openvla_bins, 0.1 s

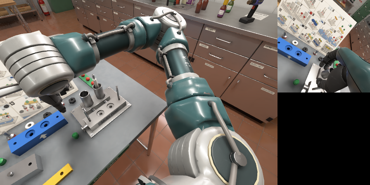R -238 36 379, -4 65 76, -68 -58 46, 28, tips 14 25 124, 24 69 126, 7 69 125, -10 41 66, -22 39 60. Base. Head -47 49. Camera 1346, 0 -66 -75

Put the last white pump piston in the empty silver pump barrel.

122 141 117 127 124 122 75 128 128 128 128 128 128 128 128 128 128 128 128 128 128 128 128 128 128 128 128
